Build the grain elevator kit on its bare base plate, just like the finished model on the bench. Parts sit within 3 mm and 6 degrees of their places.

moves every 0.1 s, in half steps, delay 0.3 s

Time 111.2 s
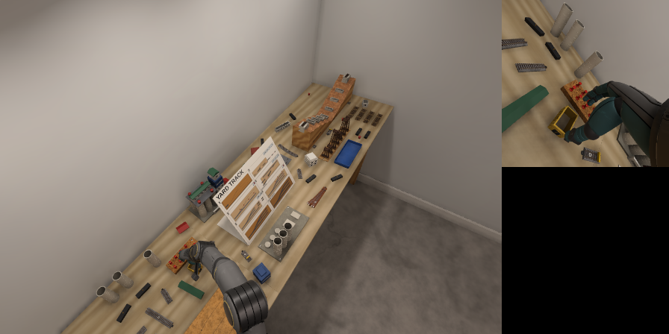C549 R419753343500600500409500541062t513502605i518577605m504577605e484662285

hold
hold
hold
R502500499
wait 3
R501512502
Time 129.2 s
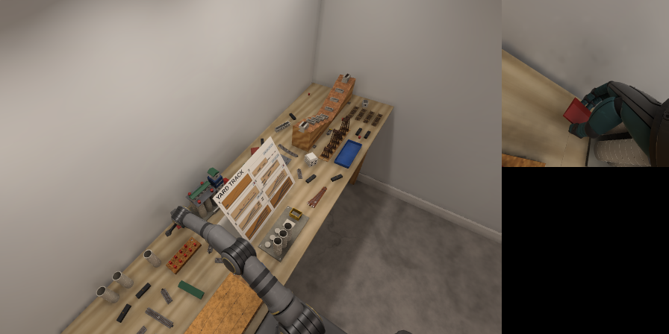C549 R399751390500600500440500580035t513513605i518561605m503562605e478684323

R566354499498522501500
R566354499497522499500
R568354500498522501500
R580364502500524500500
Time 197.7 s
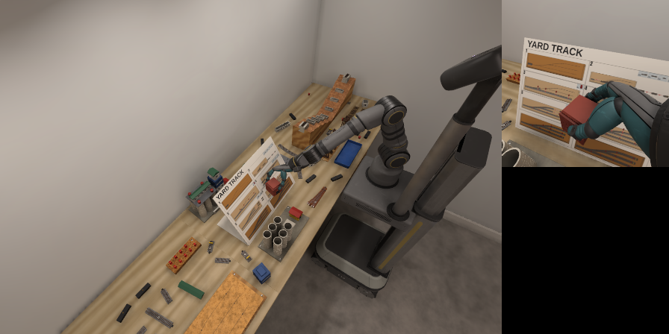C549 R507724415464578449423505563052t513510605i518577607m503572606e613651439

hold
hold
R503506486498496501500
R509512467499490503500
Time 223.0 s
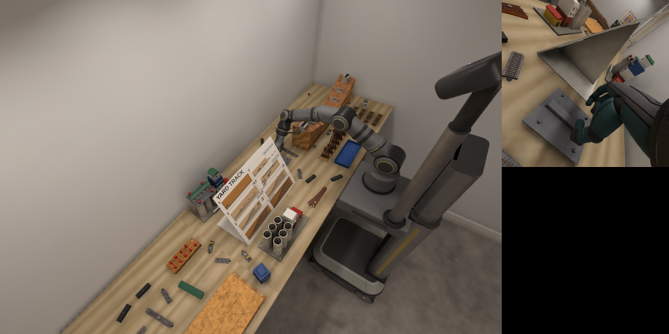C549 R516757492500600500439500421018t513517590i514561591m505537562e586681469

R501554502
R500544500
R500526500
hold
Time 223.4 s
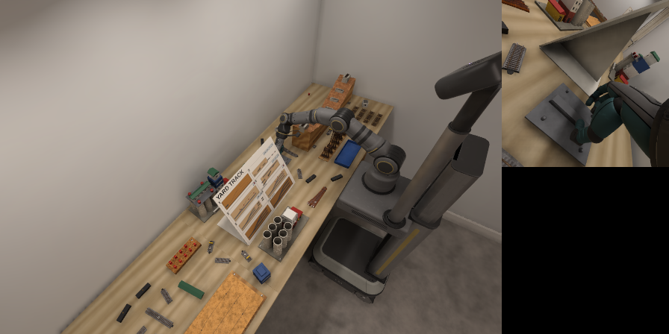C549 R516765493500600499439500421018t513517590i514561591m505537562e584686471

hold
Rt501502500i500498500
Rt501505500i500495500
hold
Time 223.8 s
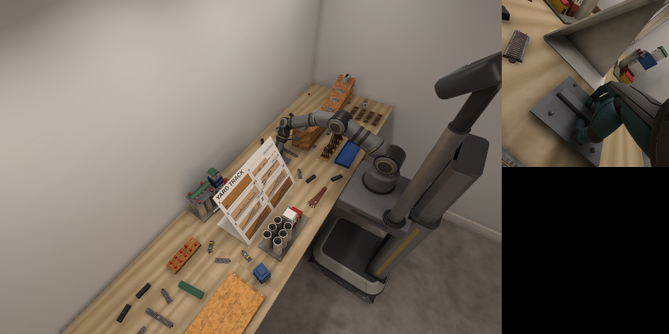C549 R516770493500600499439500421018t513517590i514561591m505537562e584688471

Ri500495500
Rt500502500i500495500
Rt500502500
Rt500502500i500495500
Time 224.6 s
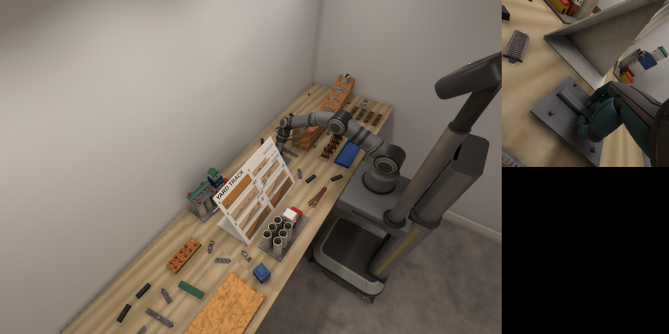C549 R516770493500600499439500421008t514523591i515551592m505537562e584688471

Rt501506498i501495498
R501496502i501495498m500500497
R501482502t500506498i501494497m500500497
R501466502
R502454499i501493497m500500497
R502452499
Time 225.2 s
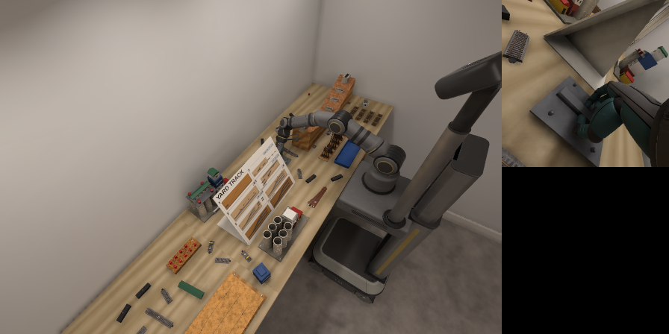C549 R516770493500600499439500421007t515525590i515551591m505537559e584688471

R502464499
Rm500500498
hold
hold
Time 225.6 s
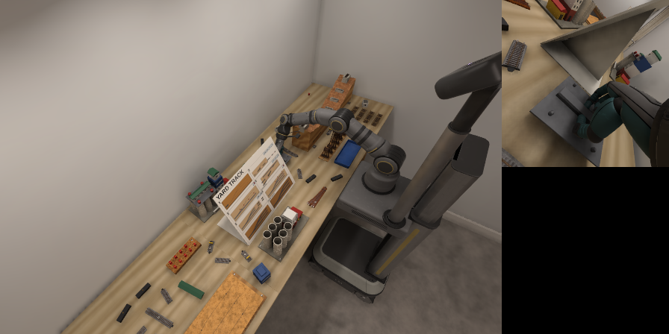C549 R516762493500600500439500421006t514525590i515551592m505537556e585683470

Rm500501498
R501496502
R506476498
R511450494
R517414487
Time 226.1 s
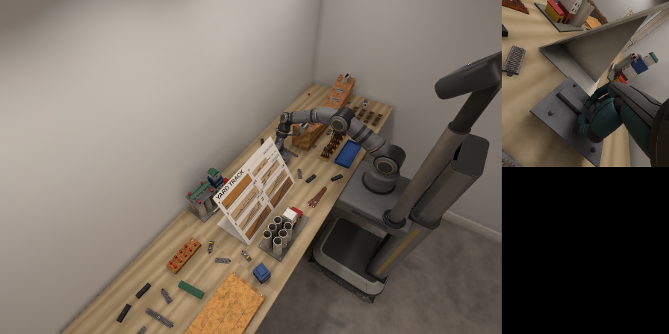C549 R516761493500600500439500421007t514525590i515551592m505538553e585683470

R520388484e528434466
R525366480
R528354479
R530348478500498500500
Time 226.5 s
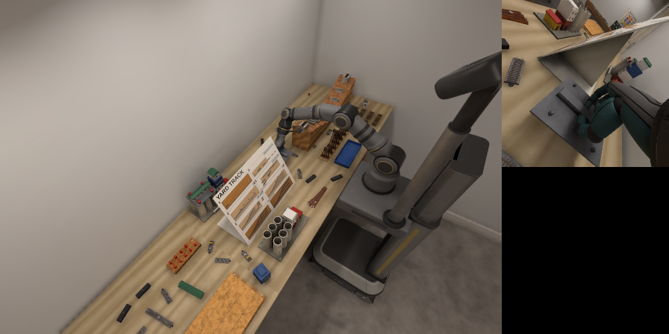C549 R518749491500600500439500421007t514525590i515551592m505538553e589675467

R528346479
R528344477
R528344477
R527346470500504500500
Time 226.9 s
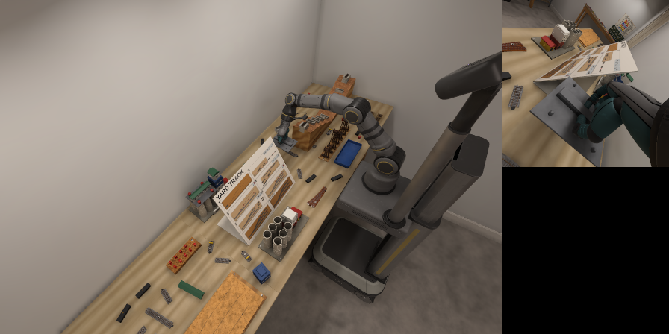C549 R523723487499600500439500420007t514525590i515551592m505538553e596663460

R523352459499508498500
R513370431499520498500
R498392404499532498500
R483430376498546501500
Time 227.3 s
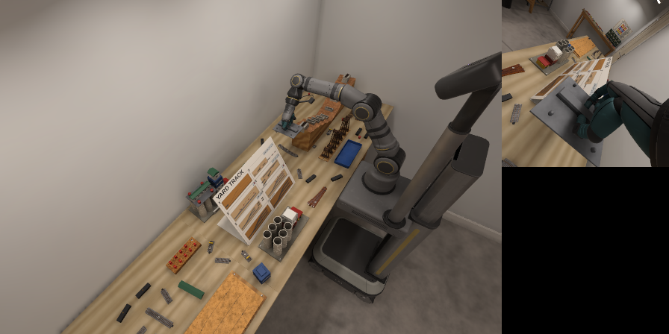C549 R528697482500600500438500422007t514525590i515551592m505538553e602657455

R471460359498554501500
R465484351498560501500
R460494348498560501500
R460498348498562501500
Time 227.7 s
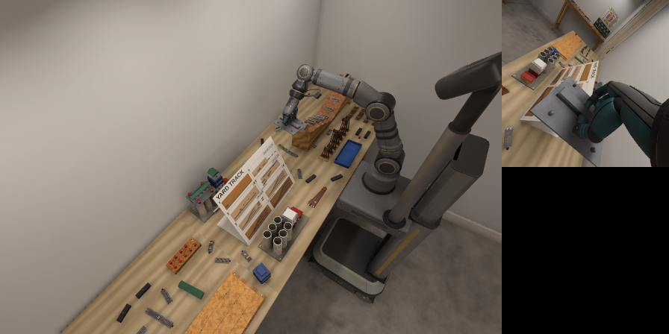C549 R526682462500600500421500438007t514525590i515551592m505538553e612650444

R460500348498562501500
R460504348499562503500
R461512350499562503500
R465532355499560503500
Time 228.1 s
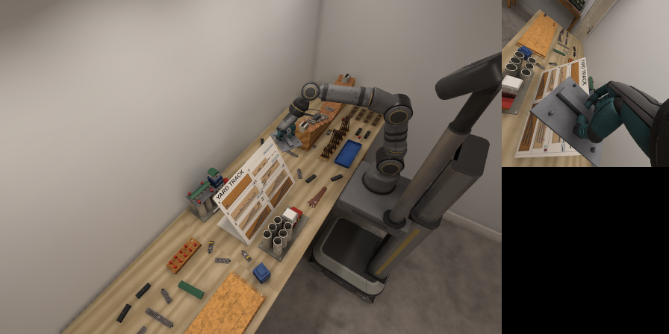C549 R519682436501600500404500471007t514525590i515551592m505538553e619647435

R469552362499558503500
R477578372499554503500
R484598384499550503500
R489614397499546503500
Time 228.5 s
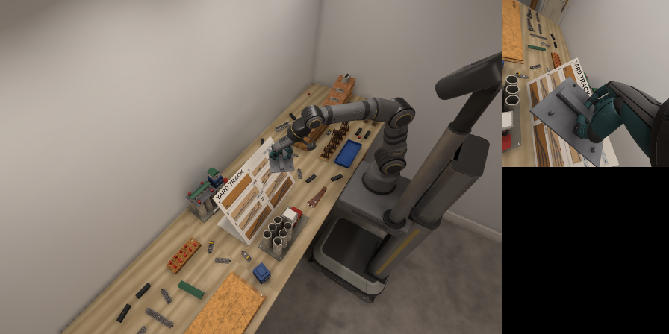C549 R512686410500600499400500506007t514525590i515551592m505538553e615648431

R493622407499542503500
R494626410499540503500
R497626412498540501500e443552423
R496626416498538501500e444562419
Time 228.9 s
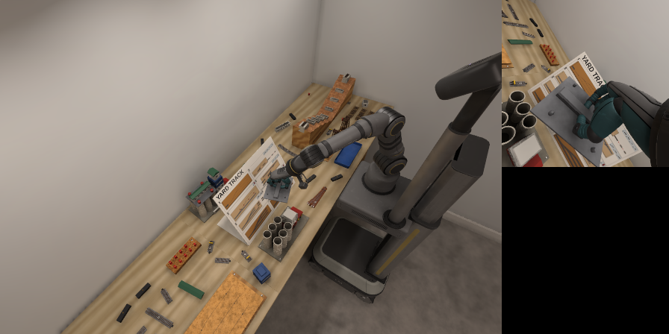C549 R510705390499600499406499534007t514525590i515551592m505538553e605652423

R496620422499534503500
R497600448499524503500
R498576473
R500542496
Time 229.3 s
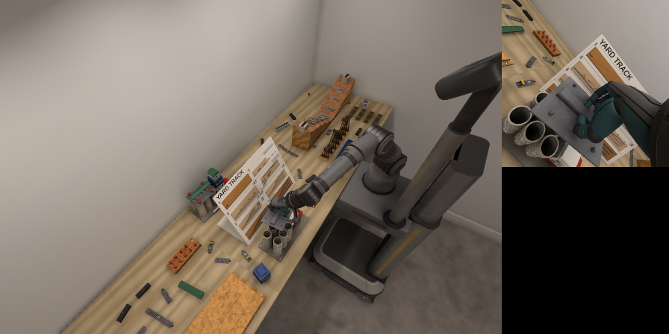C549 R509727375498600499416499554007t514525590i515551592m505538553e595662410

hold
R501502502500500500500
hold
hold
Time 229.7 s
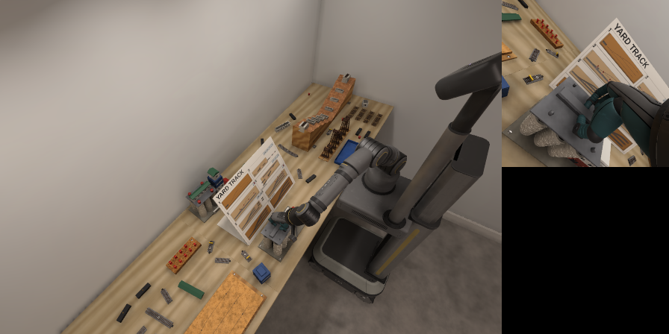C549 R509737371497600499419498559007t514525590i515551592m505538553e592667405

R499504503501500502500
R499510503
R499516503
R499518503501500502500
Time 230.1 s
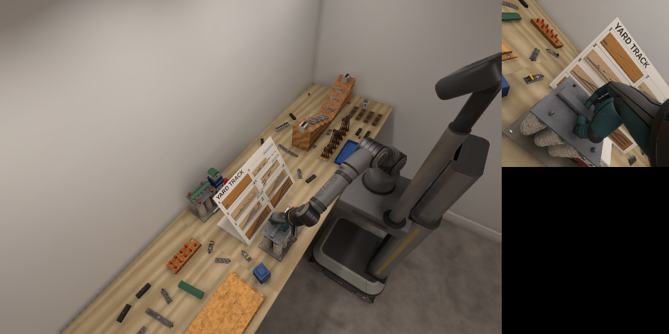C549 R509737371497600500419498559007t514525590i515551592m505538553e592668405

R500516504
R501516504
hold
R501504502
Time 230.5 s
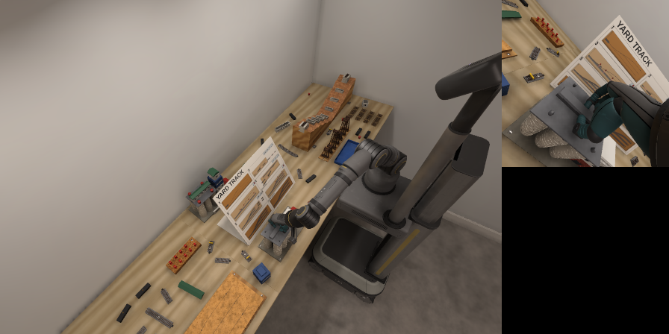C549 R508741371496600500419497559007t514525590i515551592m505538553e591668404

hold
hold
hold
hold
hold
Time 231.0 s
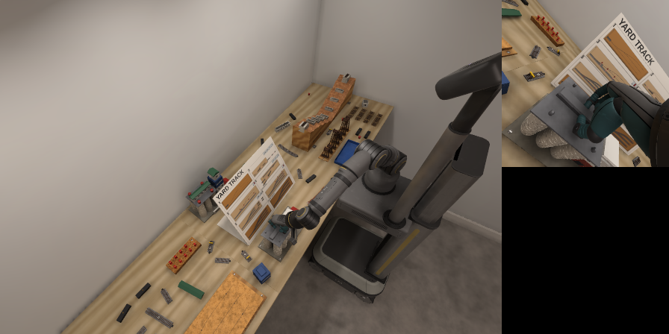C549 R508742371496600500419497559007t514525590i515551592m505538553e591669404

R500500504
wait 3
Rt500504499i501494497
Rt500502500i500498499
Rt500499500i500501500
R501500502
Rt500498500i500502500
Rt500497500i500503500
Rt499494501i499507500m500500501
Rt499494500i499508500m500499504
Rt499494500m500500505
Ri500502500m500500505
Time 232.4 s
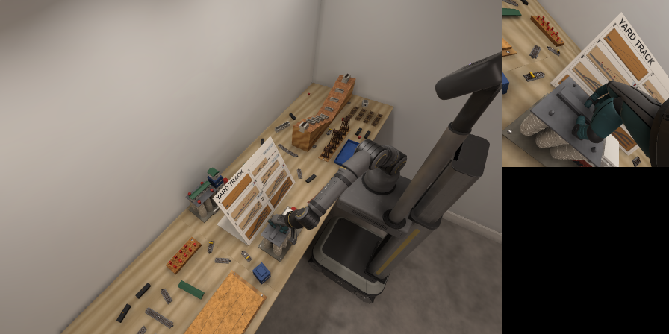C549 R508742371496600500419497559011t514522590i515554592m505538553e591669404

Rt500499501i500499500m500499507
R499486503t500502500i500497499m500499505
R500470504t501505499i501495498m500500501
R500458504t501507498i501494498m500500497
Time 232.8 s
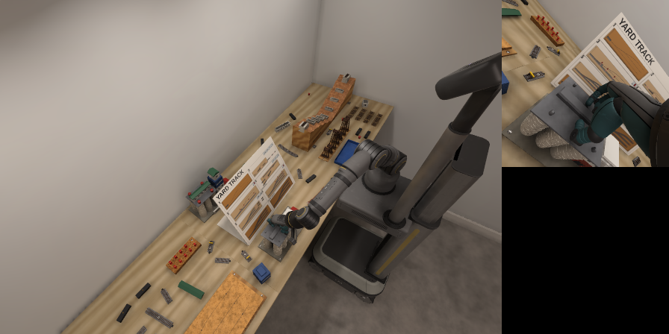C549 R508742371496600500419497559020t513516590i514561592m505537558e591669404

R501454504t501501500i500501501m500500501
R501466502t500499501
hold
hold
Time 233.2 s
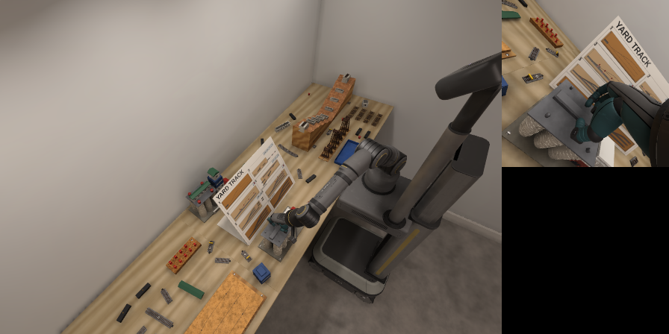C549 R508737372496600500419497559011t514522589i515555590m505537560e592667405

hold
hold
Ri500501501
Rt500496506i499507507m500501508
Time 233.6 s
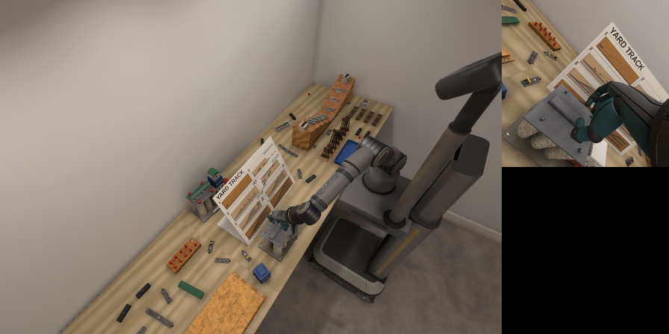C549 R508734372496600500419497559015t514520591i514559592m505536563e592667405

Rt501487512i500518513m499508525
Rt500477513i501523511m498532539
Rt501476507i503522504m499545534
Rt500483502i502512500m499541518
Rt499492499i503505500
Ri502502500m500513499
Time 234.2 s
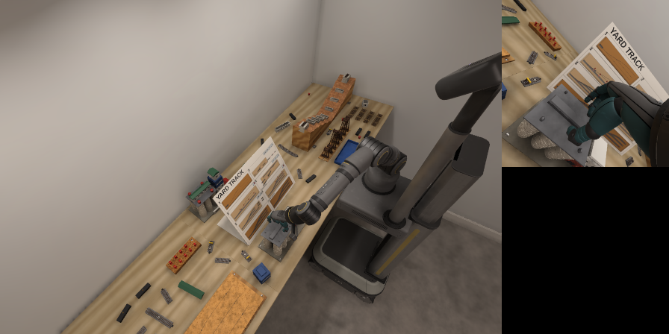C549 R508734372496600500419497559060t514499604i515583605m503562602e592667405

Rt498498499
R501492515t499507501i501492501m500495500
R503480535t499513501i500488501m500488500
R504464562500502500500t500515501i500488501m500488500
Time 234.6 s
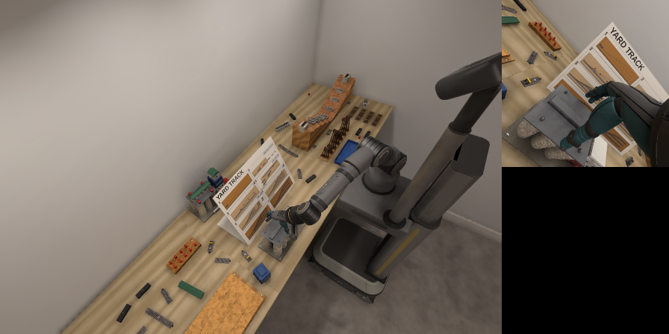C549 R508734372496600500419497559080t513491604i517589604m503588605e592667405

R507452587t500512500i500493499m500489500
R510440607499504498500t500511500i500493499m500488500
R511430626499504498500t500513500i500491500m500488500
R512424639499506498500t500512500i500489500m500488500
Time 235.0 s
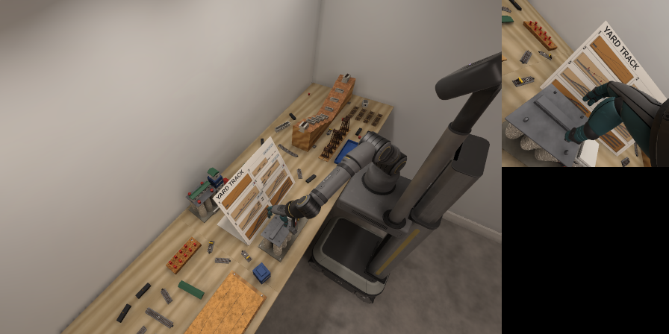C549 R509730380496600500420497559057t513505605i518575606m503575605e595661410

R514420644t500509500i500489500m500495500
R514420646501506497500t500503500i500495500m500495500
R513420647t500502500i500494500m500497500
R513420647501506497500t500503499i500497499m500497499
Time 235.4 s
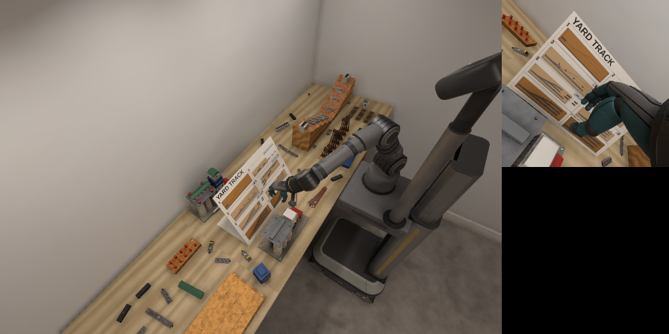C549 R511717402496600500421497561031t513518605i518564606m503561605e604653421

R513418647t500501500i500497500m500499500
R513418649500506500500
R513420647500506500500
R511426650499506498500
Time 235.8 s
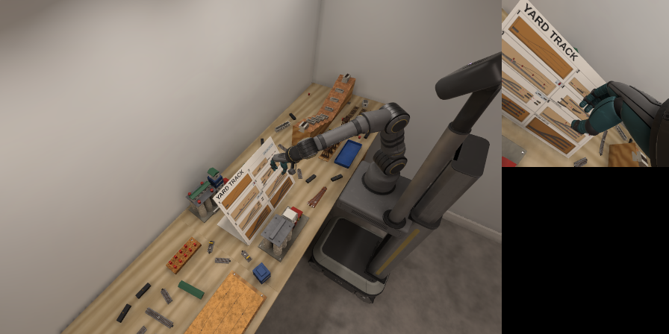C549 R513703428498600500423498564024t513521604i517559605m503558605e613648429

R510438652499506498500
R507466655
R501508656502504499500
R494552648502504499500
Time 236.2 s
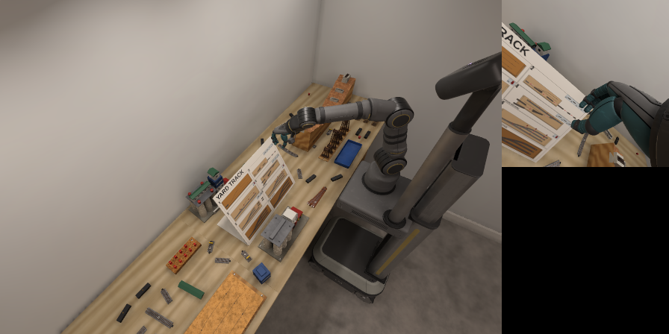C549 R515690453498600500425499566025t513520605i517558606m503559605e616647434

R487590631502504499500
R484612617500504500500
R483624609500504500500
R484628606500504500500
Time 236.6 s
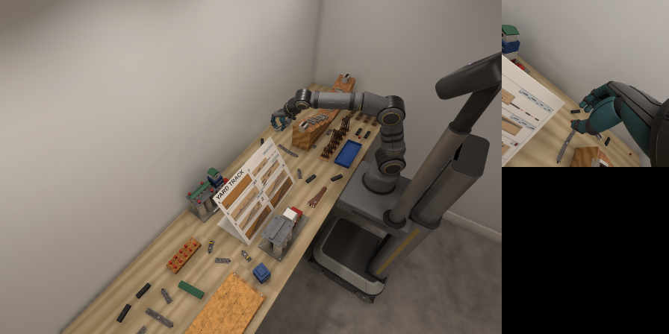C549 R515696479499600500427499568025t513520605i517558606m503559605e611649438

R484630604500504500500
R484630604
R481628603500504500500
R483628603
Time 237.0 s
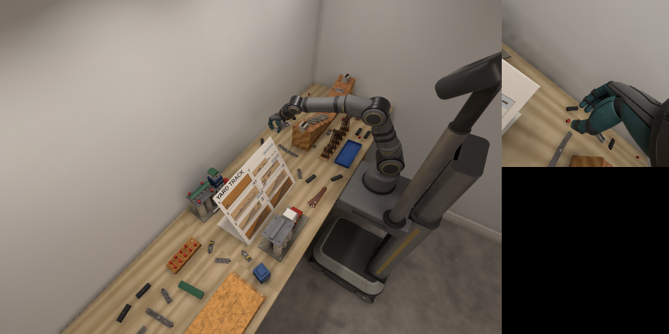C549 R512718497500600500428500570025t513520605i517558606m503559605e600655445

R482626599
R486616582500502500500
R491596555
R495566526
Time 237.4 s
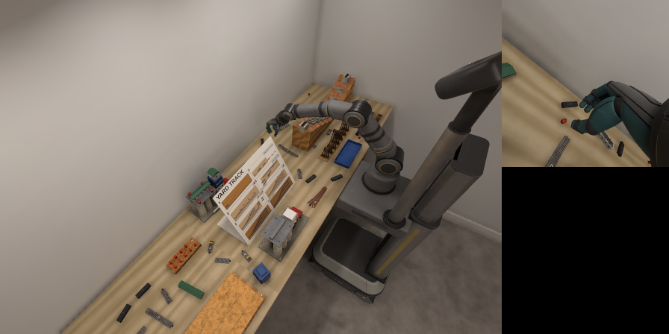C549 R509740515500600500430500571025t513520605i517558606m503559605e589666456

R498534507
hold
R500502500
hold
